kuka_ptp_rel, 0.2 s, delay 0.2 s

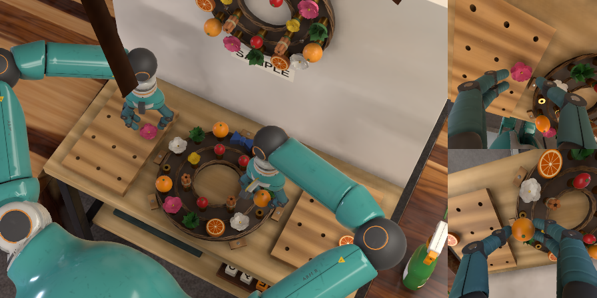R joints 137 68 -94 115 111 -80 -8, 450 -132 926, 0 1 -100, 17 99 1, 32, tips 0 -25 145, 12 24 146, -12 24 146. L joints 139 73 -107 105 -69 76 -16, 510 208 901, 0 0 -100, 35 -94 0, 44, tips 0 31 146, 12 -30 147, -12 -30 147. Torso joints 366. Base. Camera -286 -397 2428, 46 23 -86, 47 -88 2

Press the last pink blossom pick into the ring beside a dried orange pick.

R: PTP_REL {A1 -1.53, A2 -0.41, A3 -0.49, A4 0.45, A5 -1.70, A6 1.32, A7 0.56}
R: GRIP(15.4)
R: SET_thumb({thumb_x 0.0, thumb_y 10.8, thumb_z -3.1})
R: SET_index({index_x 0.0, index_y -7.4, index_z -1.8})
R: SET_middle({middle_x 0.0, middle_y -7.3, middle_z -1.3})
L: PTP_REL {A1 -1.24, A2 -0.30, A3 -0.24, A4 0.24, A5 -1.01, A6 -1.22, A7 0.38}
L: GRIP(34.7)
L: SET_thumb({thumb_x 0.0, thumb_y -5.3, thumb_z 0.0})
L: SET_index({index_x 0.0, index_y 4.9, index_z 0.0})
L: SET_middle({middle_x 0.0, middle_y 4.5, middle_z -0.2})
